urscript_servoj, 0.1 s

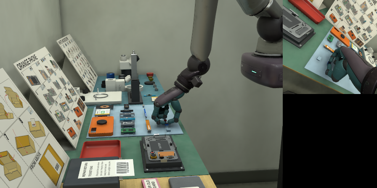R joints -20 49 -8 128 7 -33 9, 453 77 10, 0 0 -100, 100 1 0, 1, tips 18 34 106, 19 57 108, 6 43 72, -10 40 64, -21 39 58. Torso joints 720. Base. Camera 589 1148 406, -5 -97 -25, -100 6 -2
servoj([-0.3465, 0.8576, -0.1382, 2.2318, 0.1174, -0.5747, 0.1652])
rq_move(252)
set_thumb([0.018, 0.034, 0.106])
set_index([0.019, 0.057, 0.108])
set_middle([0.006, 0.043, 0.072])
set_ring([-0.010, 0.040, 0.064])
set_little([-0.021, 0.039, 0.058])
set_torso([0.720])
set_base([0.000, 0.000, 0.0000])

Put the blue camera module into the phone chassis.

servoj([-0.3464, 0.8554, -0.1386, 2.2320, 0.1171, -0.5728, 0.1649])
rq_move(255)
set_thumb([0.018, 0.037, 0.105])
set_index([0.019, 0.053, 0.106])
set_middle([0.006, 0.043, 0.069])
set_ring([-0.010, 0.040, 0.061])
set_little([-0.021, 0.039, 0.056])
